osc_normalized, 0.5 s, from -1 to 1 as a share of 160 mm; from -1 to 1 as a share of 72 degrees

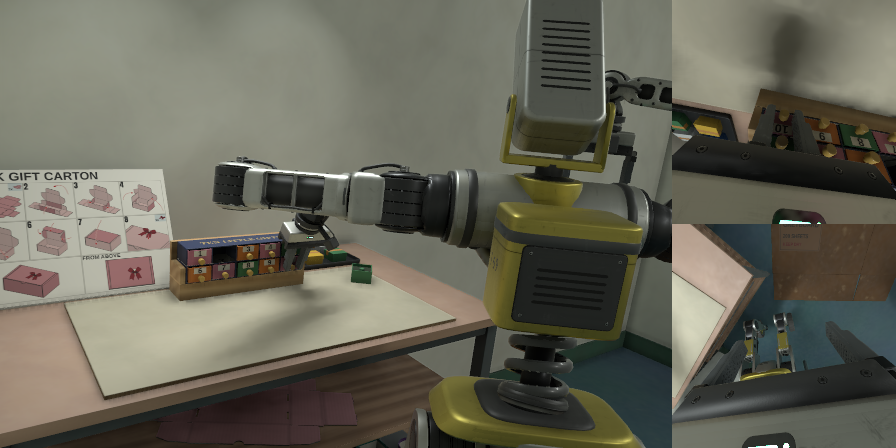R 352 -197 342, 0 0 -100, 0 -100 0, 110. L 446 441 70, 32 26 -91, -62 79 1, 25. Base. Camera -832 280 490, 97 5 -23, 7 -99 9

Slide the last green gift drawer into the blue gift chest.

[0.000, 0.000, 0.000, 0.000, 0.000, 0.000, -1.00, -0.116, -0.295, 0.031, -0.024, 0.030, -0.055, 0.55, 0.000, 0.000, 0.000]
